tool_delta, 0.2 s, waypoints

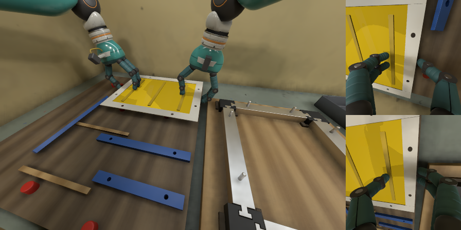R 71 207 342, -19 98 5, 95 19 -24, 59, tips 0 -39 146, 12 38 147, -12 38 147. L -175 207 406, 24 97 -6, -94 25 24, 60, tips 0 39 145, 12 -38 146, -12 -38 146. Base. Head 12 41. Camera 246, 0 66 75, 100 0 0

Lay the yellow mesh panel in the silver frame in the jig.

R500495501500500500501t500499500i500501500m500501500 L500495501500500500501t500500500i500500500m500499500 E500500
